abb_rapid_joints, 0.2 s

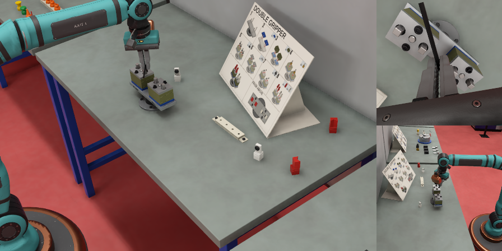R joints 5 0 92 0 87 -59, 662 -53 172, 1 1 -100, -80 60 -1, 4. Base. Camera -32 -1460 1119, 40 68 -62, 82 -56 -8
MoveAbsJ [5.2,0.3,91.9,0.5,86.9,-58.6], vmax, fine, tool0;
g_MoveTo 4.4;
Set_base [0.0,0.0,0.0];

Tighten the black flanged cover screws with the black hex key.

MoveAbsJ [7.0,0.8,91.4,0.3,87.5,-90.4], vmax, fine, tool0;
g_MoveTo 0.0;
Set_base [-0.1,0.1,0.0];
